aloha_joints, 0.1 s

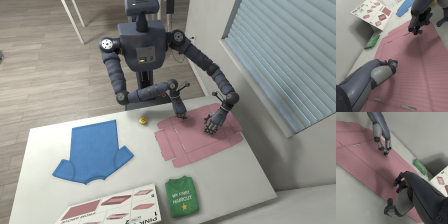R joints 63 -1 -73 93 23 -93 67, 516 139 802, 8 2 -100, 98 20 8, 24, tips 17 20 106, 16 74 108, 6 43 74, -10 40 66, -22 39 60. L joints 54 45 -37 70 85 -76 -46, 631 312 796, 2 -4 -100, -57 82 -4, 8, tips 48 -85 81, 22 -111 122, 7 -106 126, -13 -112 121, -29 -105 101. Torso joints 551. Base. Camera 987 -128 1677, -50 18 -85, 27 96 5
[0.949, 0.778, -0.644, 1.223, 1.487, -1.324, -0.795, 0.08, 0.048, -0.085, 0.081, 0.022, -0.111, 0.122, 0.007, -0.106, 0.126, -0.013, -0.112, 0.121, -0.029, -0.105, 0.101, 1.092, -0.025, -1.273, 1.630, 0.394, -1.623, 1.172, 0.25, 0.017, 0.020, 0.106, 0.016, 0.074, 0.108, 0.006, 0.043, 0.074, -0.010, 0.040, 0.066, -0.022, 0.039, 0.060, 0.551, 0.000, 0.000, 0.000]

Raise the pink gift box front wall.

[0.989, 0.765, -0.658, 1.201, 1.489, -1.372, -0.825, 0.09, 0.047, -0.085, 0.080, 0.022, -0.111, 0.122, 0.004, -0.109, 0.124, -0.012, -0.112, 0.121, -0.029, -0.107, 0.101, 1.145, -0.032, -1.362, 1.701, 0.394, -1.642, 1.278, 0.25, 0.017, 0.020, 0.106, 0.016, 0.074, 0.108, 0.006, 0.043, 0.074, -0.010, 0.040, 0.066, -0.021, 0.039, 0.060, 0.550, 0.000, 0.000, 0.000]
